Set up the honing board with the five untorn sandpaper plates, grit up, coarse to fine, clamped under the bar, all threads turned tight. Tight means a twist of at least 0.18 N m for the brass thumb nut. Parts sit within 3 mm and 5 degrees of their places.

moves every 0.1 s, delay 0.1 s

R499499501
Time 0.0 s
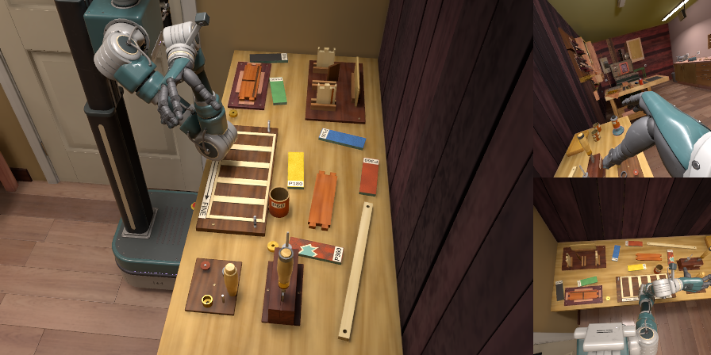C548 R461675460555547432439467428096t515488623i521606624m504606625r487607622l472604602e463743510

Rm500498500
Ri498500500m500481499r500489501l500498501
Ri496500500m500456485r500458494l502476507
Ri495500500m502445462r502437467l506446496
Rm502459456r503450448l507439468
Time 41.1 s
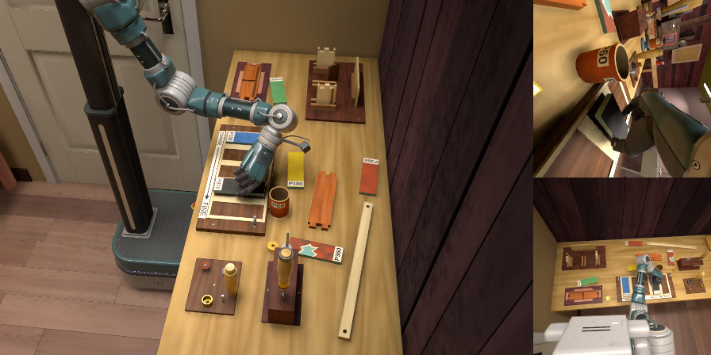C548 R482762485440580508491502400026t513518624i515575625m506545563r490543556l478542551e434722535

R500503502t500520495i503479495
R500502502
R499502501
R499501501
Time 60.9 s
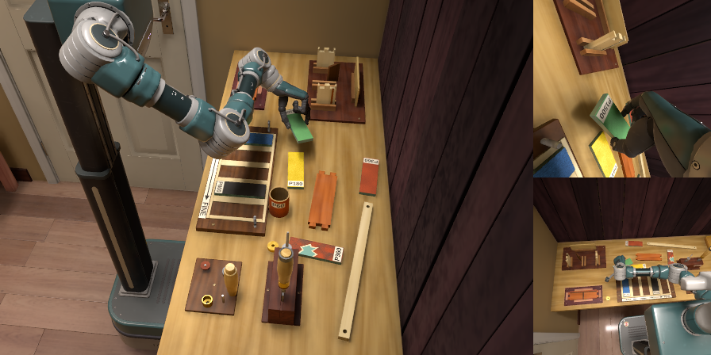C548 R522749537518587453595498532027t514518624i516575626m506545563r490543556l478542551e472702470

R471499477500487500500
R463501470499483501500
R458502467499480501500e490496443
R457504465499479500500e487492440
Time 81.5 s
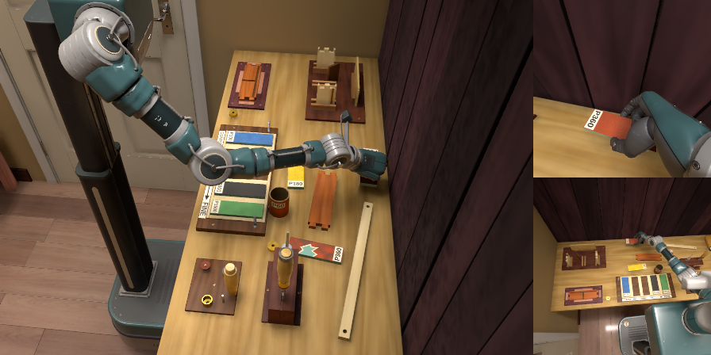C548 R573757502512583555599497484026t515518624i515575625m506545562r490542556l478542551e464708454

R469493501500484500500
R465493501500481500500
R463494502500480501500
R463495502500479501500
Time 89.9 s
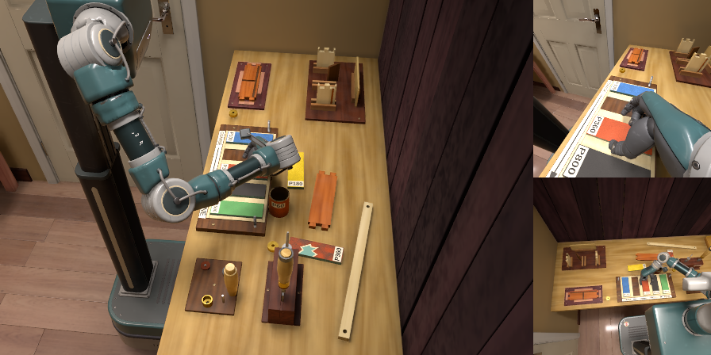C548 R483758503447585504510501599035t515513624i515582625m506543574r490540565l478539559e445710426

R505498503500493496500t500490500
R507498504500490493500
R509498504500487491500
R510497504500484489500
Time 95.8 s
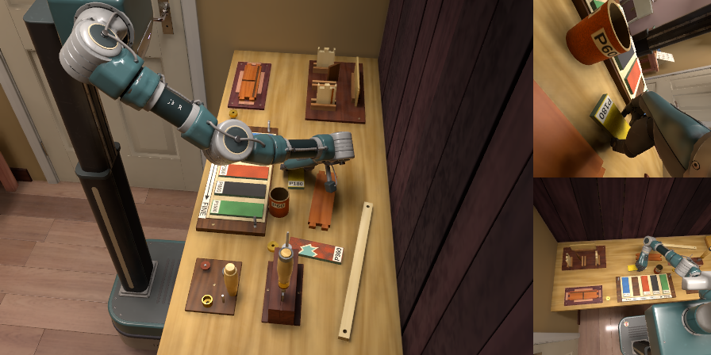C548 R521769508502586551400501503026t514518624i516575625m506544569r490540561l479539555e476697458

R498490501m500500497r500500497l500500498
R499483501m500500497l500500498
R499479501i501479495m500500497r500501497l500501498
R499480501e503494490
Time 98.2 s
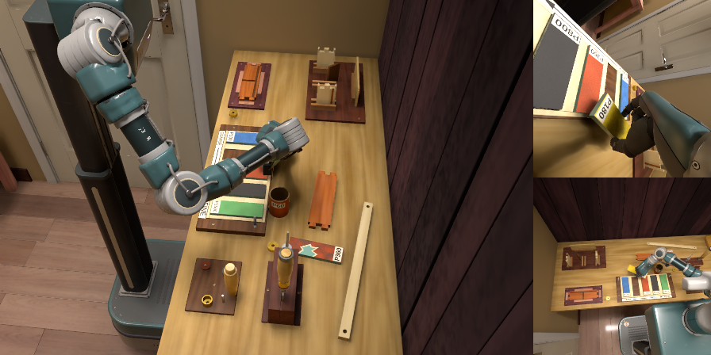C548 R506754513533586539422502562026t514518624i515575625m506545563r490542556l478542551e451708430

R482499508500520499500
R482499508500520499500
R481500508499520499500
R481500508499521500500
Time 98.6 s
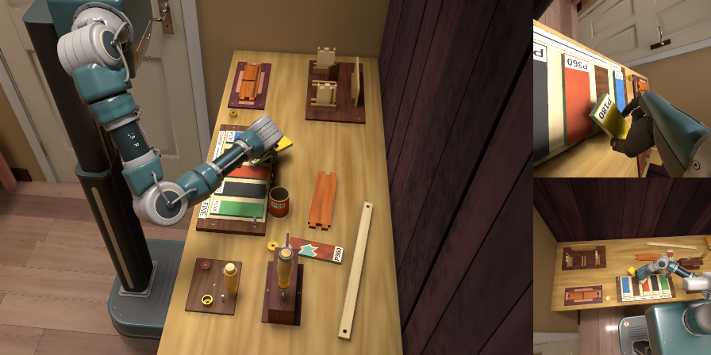C548 R499754516545586526446503584026t514518624i515575625m506545563r490542556l478542551e438712425

R481500508500521500500
R482501508500521500500
R482501509499520499500
R482502509499520499500
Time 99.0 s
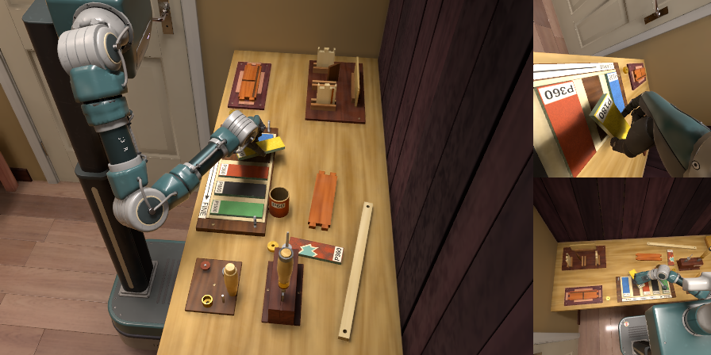C548 R493755517550586514469503595026t514518624i515575625m506545563r490542556l478542551e429715425

R483503508499519500500
R485505507499518500500
R487506506499516500500
R489509505499513499500
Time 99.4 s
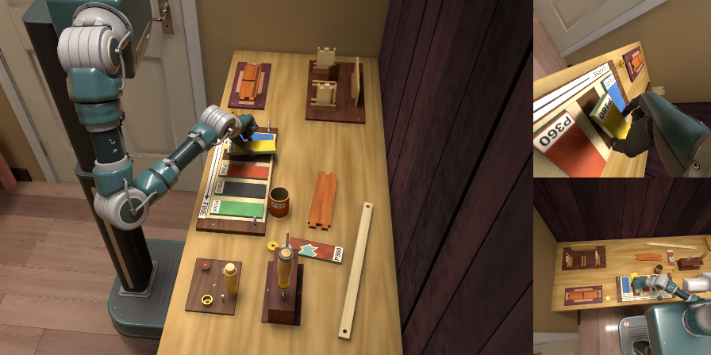C548 R487756519551586500495503600026t514518624i515575625m506545563r490542556l478542551e416721432

R492510505500509499500
R495510504500505499500
R497508502499503500500
R498505501
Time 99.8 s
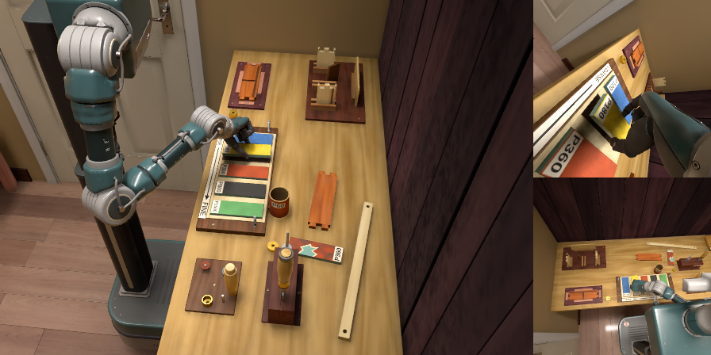C548 R485760520551586494506503600026t514518624i515575625m506545563r490542556l478542551e408724437

R499502501500500500500
hold
hold
hold
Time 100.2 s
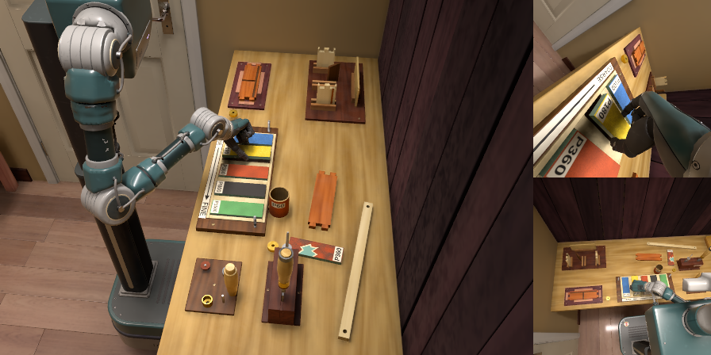C548 R485761520551586493507503600026t514518624i515575625m506545563r490542556l478542551e407724438

R499500501500501500500
R499501501501502501500
R499501501
R499501500
R499502500
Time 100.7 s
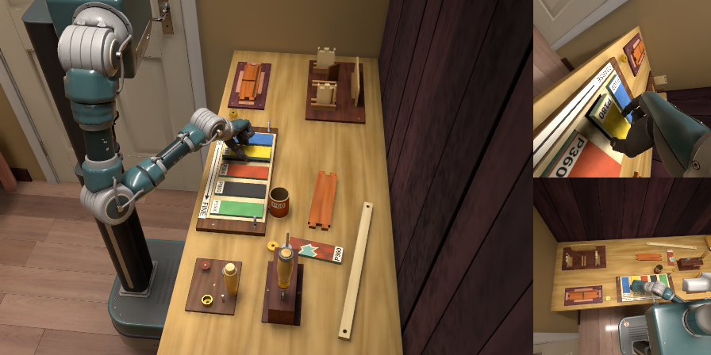C548 R484762520550586493509503600026t514518624i515575625m506545563r490542556l478542551e406724438

R499503501
R499503502
R499502502
R499502501500501500500
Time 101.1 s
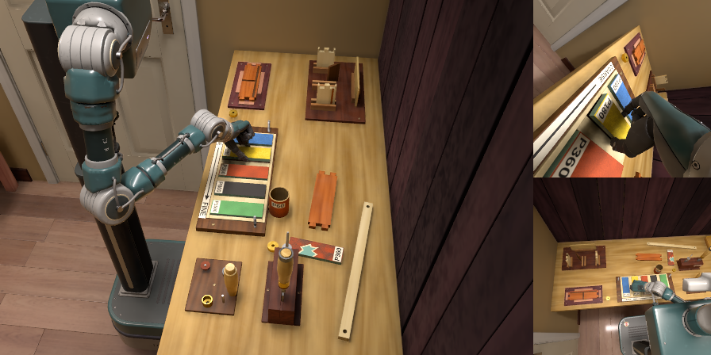C548 R485763520550586493509503600026t514518624i515575625m506545563r490542556l478542551e406724438

R499502501
R499502500
hold
hold
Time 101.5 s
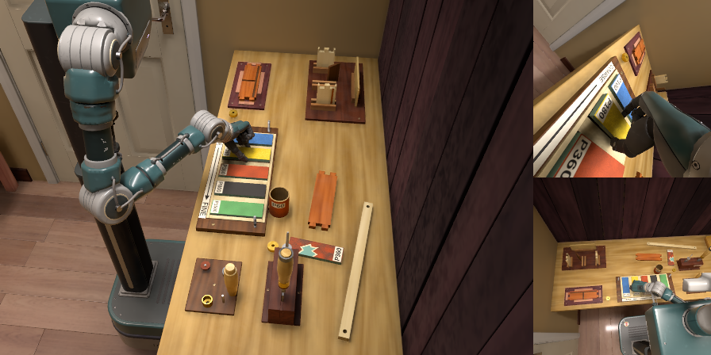C548 R484763520550586494510502600026t514518624i514575625m506545563r490542556l478542551e406724438

R500502501t500516497i503484497
Rt500506499i501495499
Rt500499500i500501500
Rt500499500i500502500
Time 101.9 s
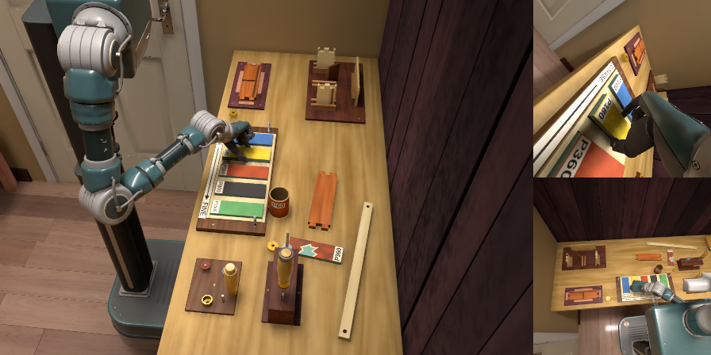C548 R484764520550586494510502600028t514516624i514575625m506545563r490542556l478542551e406724438

Rt500499500i500503500
Rt500499500
Rt500496500i500506501m500500502r500499501l500499501
Ri501507501m500499506r500497503l500499504
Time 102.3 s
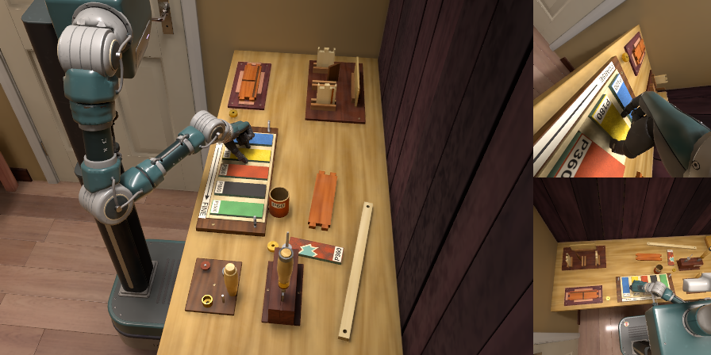C548 R484764520550586493510502600031t514514624i514576625m506545563r490542556l478541551e406724438

Rt501499500i501507501m500498507r500498506l500499503
Ri502507500m500499507l501499506
Rm500500505r500500503
Rm500501504r500500502
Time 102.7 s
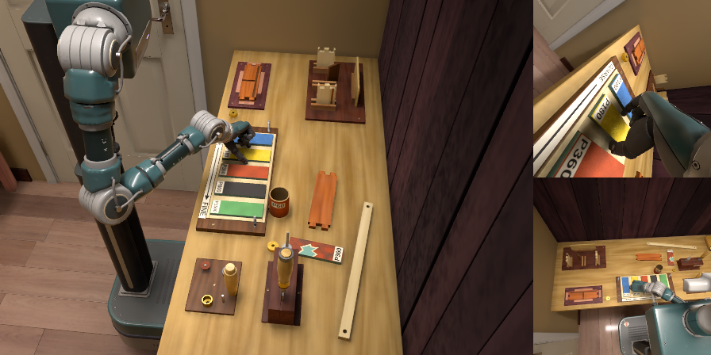C548 R485763520550586494510502600034t515512624i514581625m506543571r490540562l479540557e406724438

Rr500500502l500500502
R499502501r500500502
Ri502504501r500500502
R499501501r500500502
R499500501l500499500
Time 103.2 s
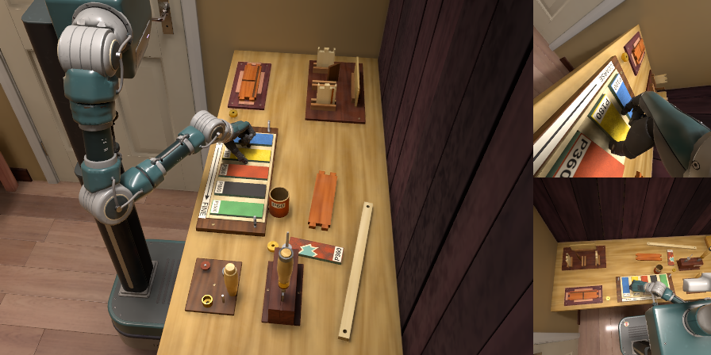C548 R485763520551586494510502600035t515513624i515582625m506544574r490540565l479540559e406724438

R499499501i501502500
R499496501
R499490501i500499500
R500486501i499497500
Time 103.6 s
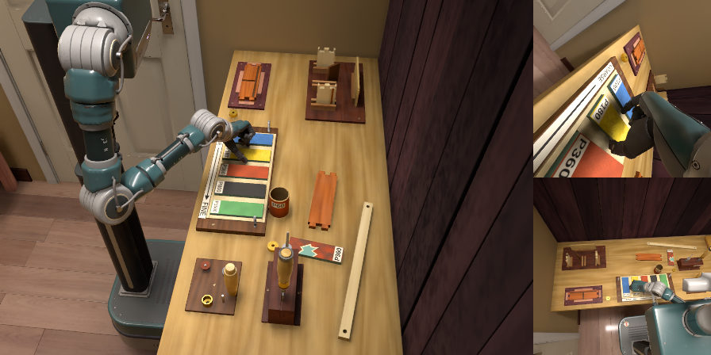C548 R484762520550586493510502600036t515513624i516584626m506544574r490540566l478539559e406724438

R500487501i499497500
R500492501i499497500
R499496501
hold
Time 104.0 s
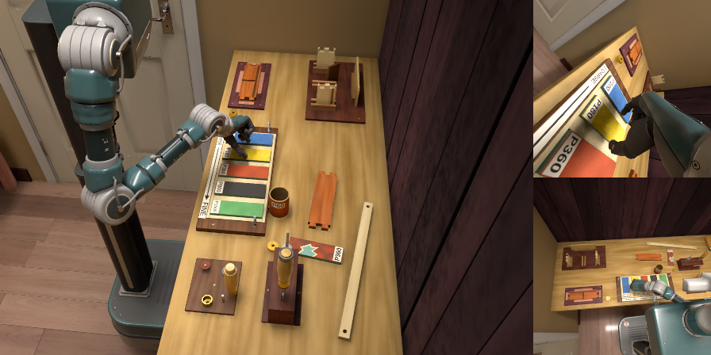C548 R484758520550586493509502600034t515513624i515581626m506544574r490540566l478539559e407724438

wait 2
Ri500502500m500500501
Rt500494501i502508501m499501512
Rt500485501i505514501m498514535
Rt500479499i506520499m499537546
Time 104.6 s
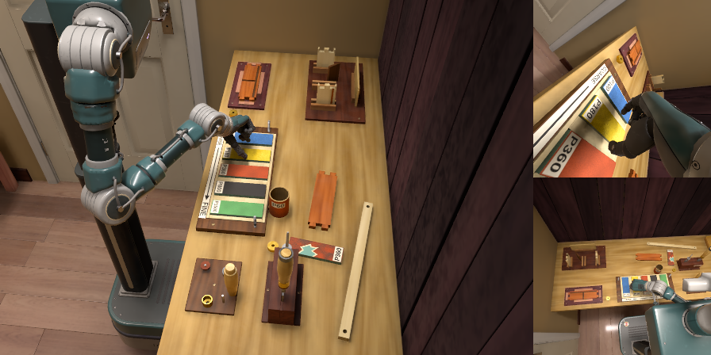C548 R484758520550586493510502600040t515509625i516586626m506543582r490540566l478539559e407724438

Rt500482498i506517498m501557536
Ri504510498m502542517
Rm501527502
Rm500511499
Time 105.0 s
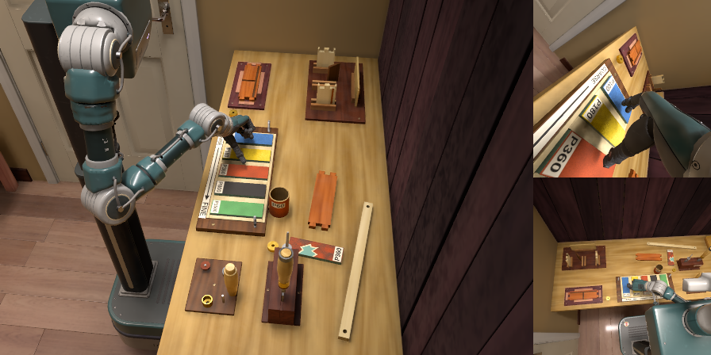C548 R484758520550586493510502600096t515489623i523605625m506597627r490540566l478539559e407724438

Rt500499500m500507499
hold
hold
hold
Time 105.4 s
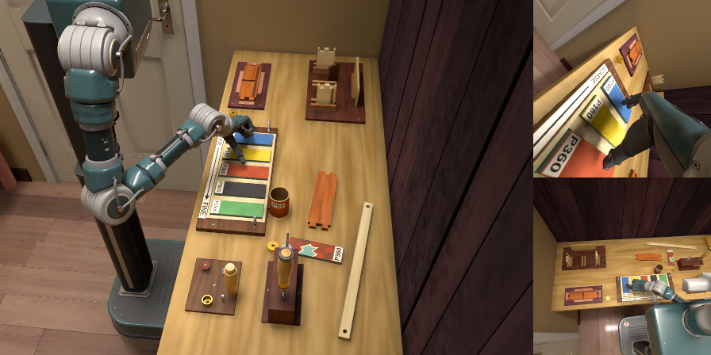C548 R484758520550586493510502600096t515488623i523605624m506606626r490540566l478539559e407724438

R502497498500502500500t500506502i500492501m500494500e498501503
R505493495500504501500t500512502i500487501m500489500
R511488489500509502500t500513501i500487500m500489500
R516484482500513503500t500511500i501489500m500489500
R523482474501517503500i501490500m500488500
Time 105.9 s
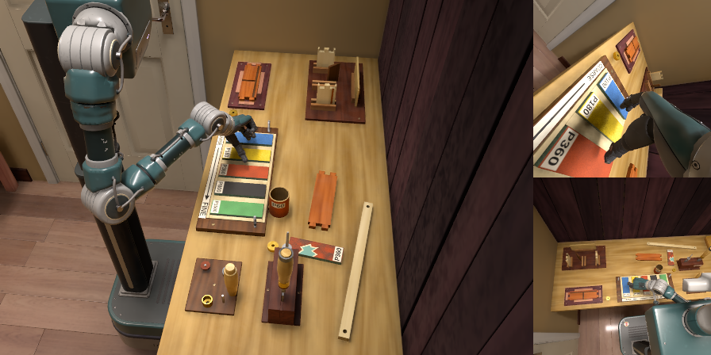C548 R487755516548587489518502598079t515499625i523591625m506595626r490540566l478539559e407725440

R527482469501520503500i500495500m500489500
R530485466502521504500t500502498i500496500m500495500
R530487465502521504500t500507499m500497500
R532490462502520503500t500504500i500496500m500497499e510502505
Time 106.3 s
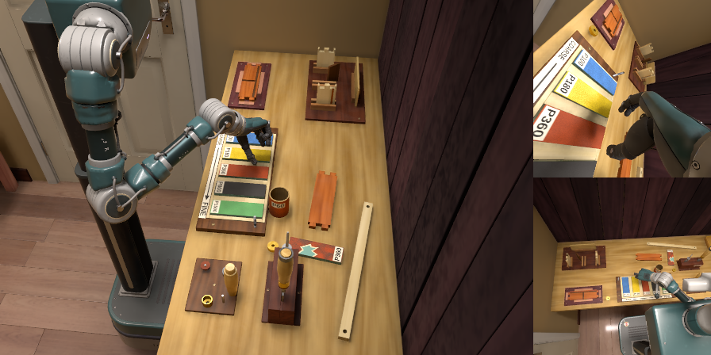C548 R496749505540590481540501592064t515505625i524584625m506584626r490540566l478539559e409725441

R532492460502520503500t500501500i500499500m500498500
R533494459502521503500t500502500m500499500
R533496458502521503500t500509500i500497500m500497500r500500499l501501499
R533497458503521502500t500502500i500501500m500501500r500501500l501500500
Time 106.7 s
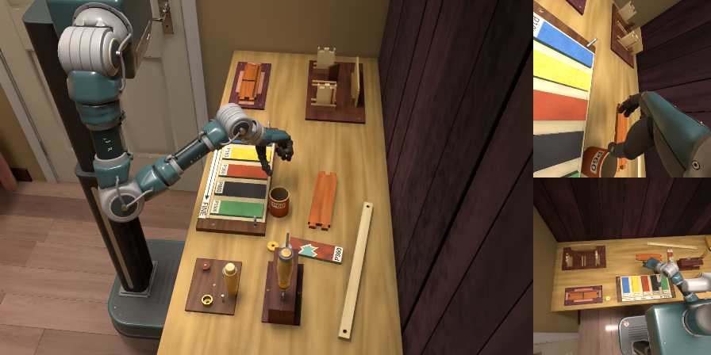C548 R509746488529592475564501577058t515509624i524582625m506582625r490540566l478539559e414726442

R533498457503520502500i500501500m500501500
R533500457503520502500r500500501
R534502456503520501500t500499500
R533504456504521501500
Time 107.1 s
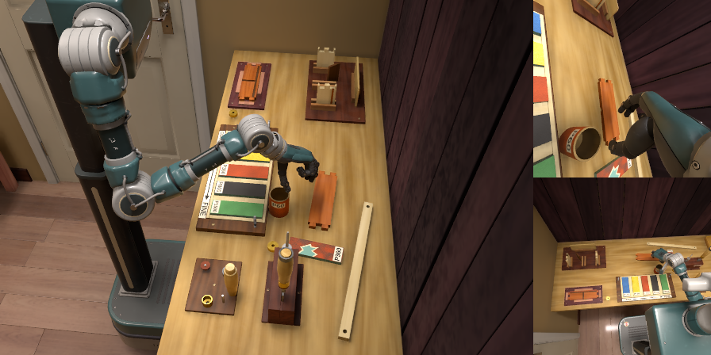C548 R522745471518595473583501556055t515512624i524582625m506582625r490541566l479539559e421725443

R532504457504521501500
R531505458504521501500
R531507460504520500500
R530509460504520500500
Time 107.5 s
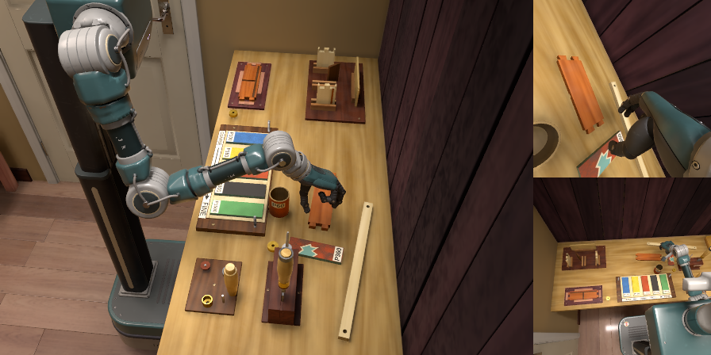C548 R535747453508597476596500530055t515511624i524582625m506582625r490540566l479539559e431723444

R529510462504520500500
R527511465504520499500
R525513468504520499500
R522514473503518499500
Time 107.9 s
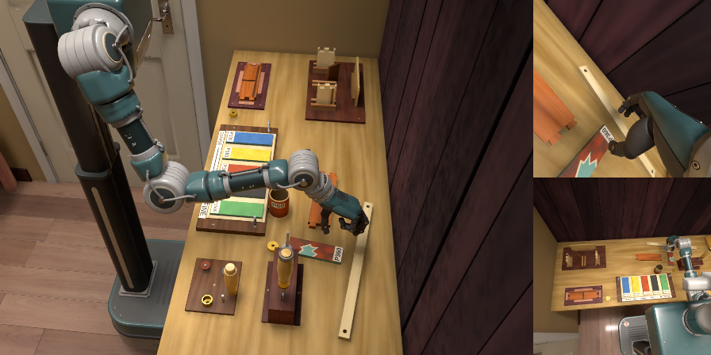C548 R547752437501598481600500502055t515511624i524582625m506582625r490540566l479539559e441720446

R518513478503515499500e520488496
R513514484502512498500e515490494
R509514487502510498500
R505512494501506499500
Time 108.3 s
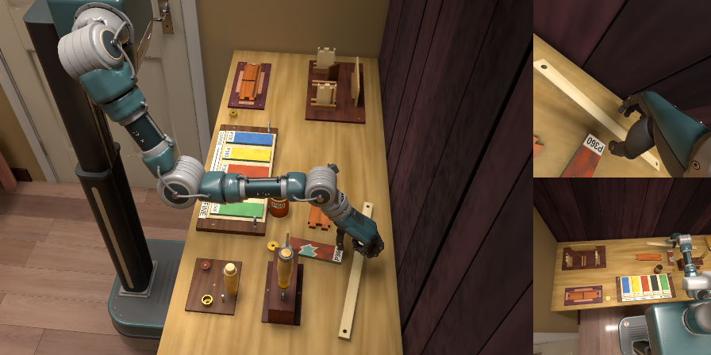C548 R555758428498599487598499480055t515511624i524582625m506582625r490540566l479539559e449716445

R502508498500503500500
R500504501
hold
R499499501500500499500
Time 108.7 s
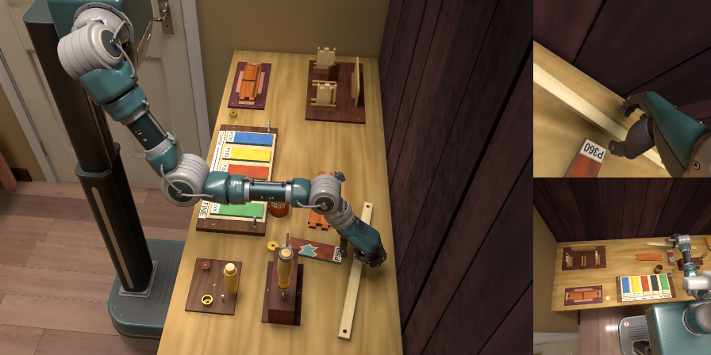C548 R557762426498599488597499474055t515511624i524582625m506582625r490540566l479539559e451715446

R499499501
hold
hold
R499503502t500506500i500494500m500494500
R500507503t500511500i500489500m500489500
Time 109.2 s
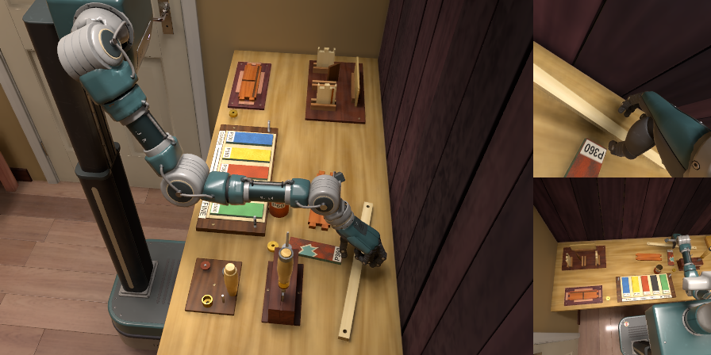C548 R557762426498599488597498474055t515512624i524582625m506582625r490540566l479539559e451715446

R500510503500500501500t500512500i500488500m500488500
R500510502t500511500i500487500m500488500
R499510501t500510500i500489500m500489500
R499508501t500509500i500494500m500495500
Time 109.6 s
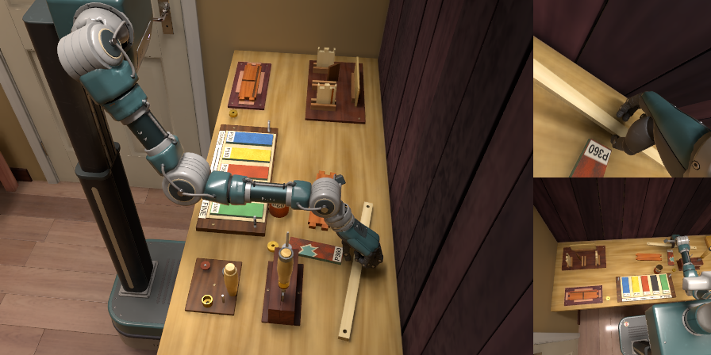C548 R558766426497599488597499474030t515524625i524569626m506569625r490540566l479539559e452715447

R498505501t500504500i500499500m500496500
Rt501508497i499494498m500495498r500500499l500500499
Rt502518493i498489496m500490495r500500497l500500498
Rt502522492i498487496m500489495l501500497
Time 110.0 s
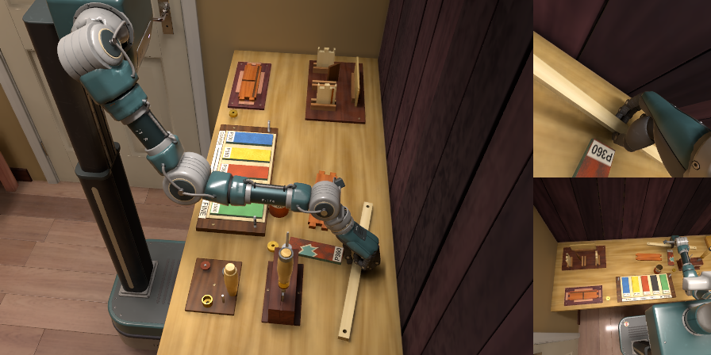C548 R558768426498599488597499474021t515528625i524564626m506564626r490540566l479539559e452715447

R499500501t502523492r500500497
Rt503526491i498487496m499489495r500500497l501500497
Rm499488495r500500497
Rr500500497l500500498
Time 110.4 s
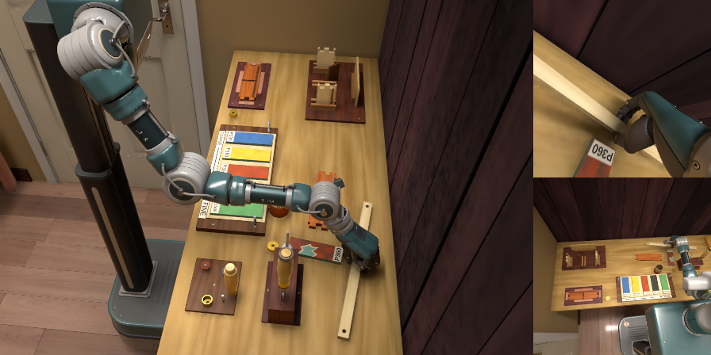C548 R557768426498599488597499474019t515529624i524563625m507563625r490540562l480539556e452715447

Rt503524491m499489495r500500497l500500498
hold
Rt502522492i498489496m499490496r500501497l500501498
Rt502521493
Rm500491496
Rt503522493r499501499l500501499
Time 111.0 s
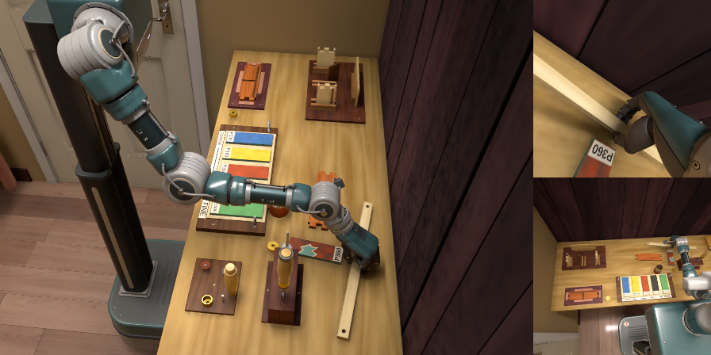C548 R558768426498599488597499474019t515528624i523563625m506563625r491541557l479540552e452715447

hold
Rl501498502
Rl501498502
Rl501498502
hold
Rr500501499
Rl501500501
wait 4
R499496501
R499492501
R499485501
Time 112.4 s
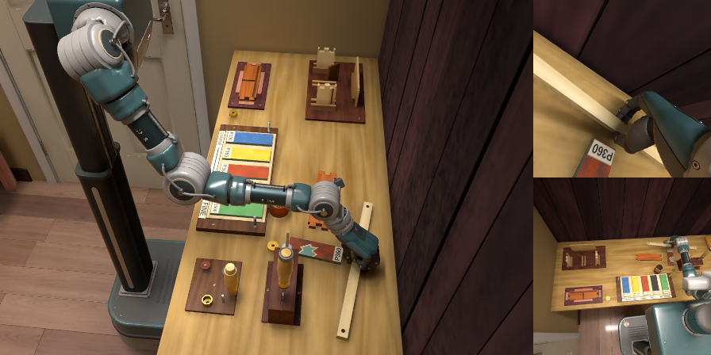C548 R557767426497599488597500474019t515528624i523563625m506563625r490542557l479538554e452715447

R499480501
R499480501
R499482501
R500486501
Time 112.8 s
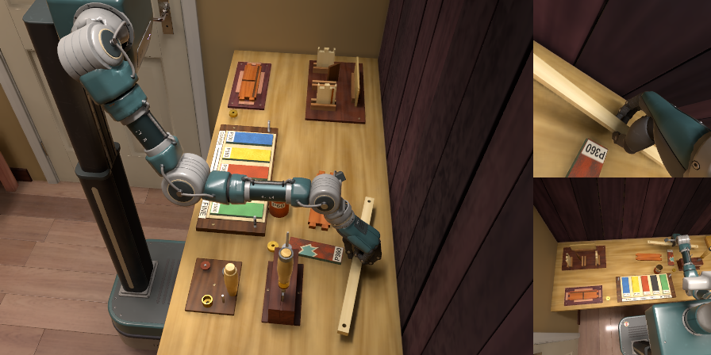C548 R557760426497599488597499474019t515528624i523563625m506563625r490542557l479538554e452715446

R500491501
R499495501
hold
hold
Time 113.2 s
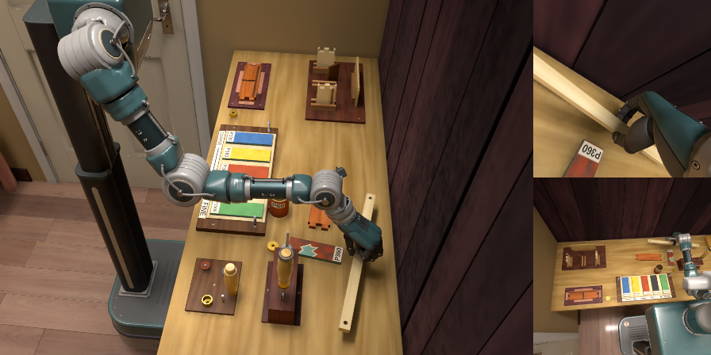C548 R557758426497599488597499474019t515528624i523563625m506563625r490542557l479538554e452715446

hold
R498497506
R495494512
R491489522e492506503
R487486531500499500500e488506498
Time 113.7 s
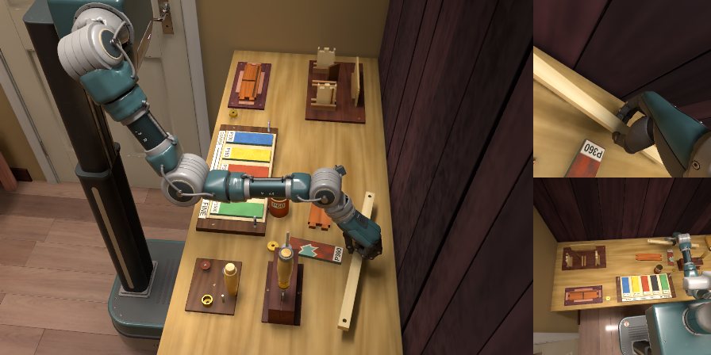C548 R557757428498599488597499474019t515528624i523563625m506563625r490542557l479538554e451716447

R482483540500498500500e486508502
R479482546500497500500e485508502
R477484550500497500500e485508502
R476485550500497500500e486507503
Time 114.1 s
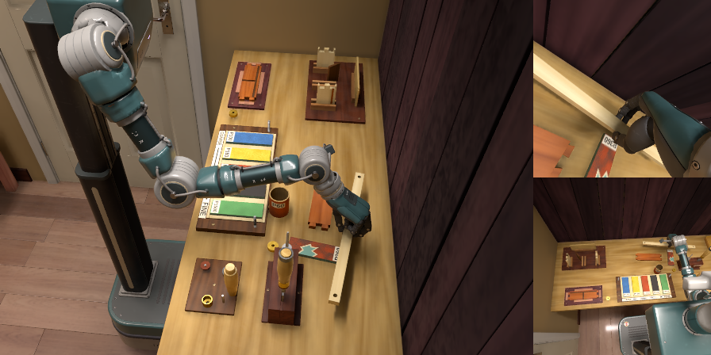C548 R550751442498599488597499476019t515528624i523563625m506563625r490542557l479538554e445719448

R474487550500497500500e487505500
R472489549500497500500e487505502
R469492547500496500500e485506504
R467493546501496500500e486505501
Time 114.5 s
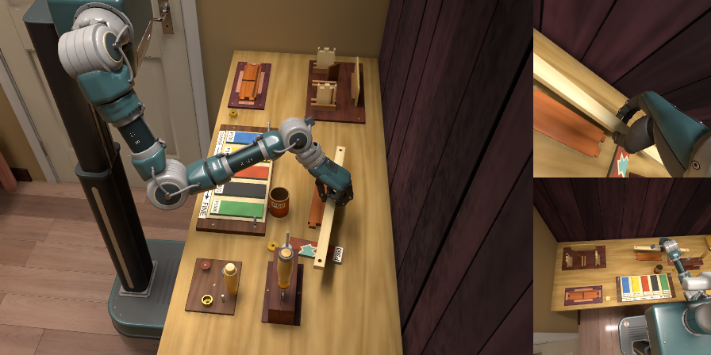C548 R539746464500599488598498481019t515528624i523563625m506563625r490542557l479538554e438722449

R464495545501497500500e485505500
R462496543500497500500
R460498541500497500500e481507506
R458499539500497500500e483505499
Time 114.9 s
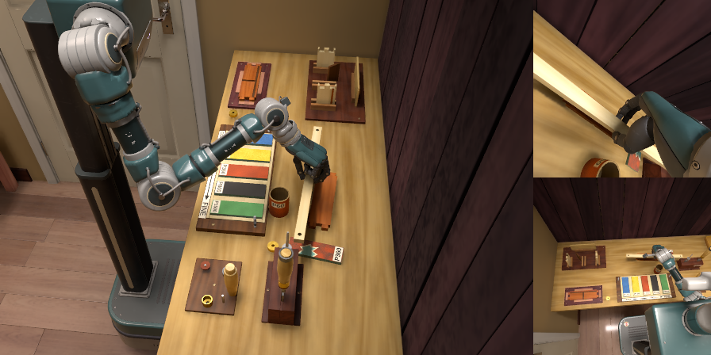C548 R526744480501599488599497485019t515528624i523563625m506563625r490542557l479538554e432724450

R457502535500497500500e482504498
R458503531500497500500
R461506527
R466508523500498501500
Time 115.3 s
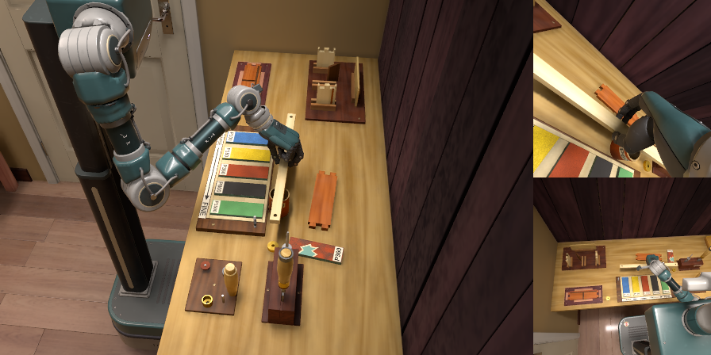C548 R510745494502599488599497489019t515528624i523563625m506563625r490542557l479538554e424726451

R473510517
R481511511
R489510506500499500500
R494508504
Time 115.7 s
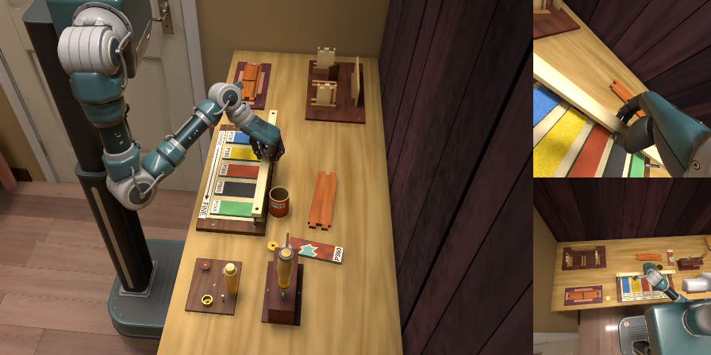C548 R499749501501599488600497490019t515528624i523563625m506563625r490542557l479538554e416728453

hold
R499501501
hold
hold
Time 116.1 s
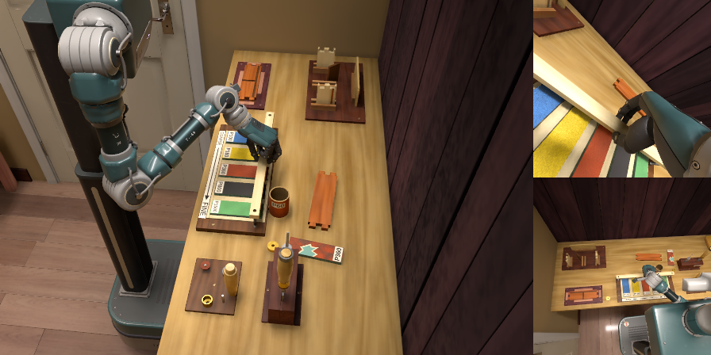C548 R498751501502599488600497491019t515528624i523563625m506563625r490542557l479538554e415728452

hold
R498500501
R498501501
R498502501
R498502501
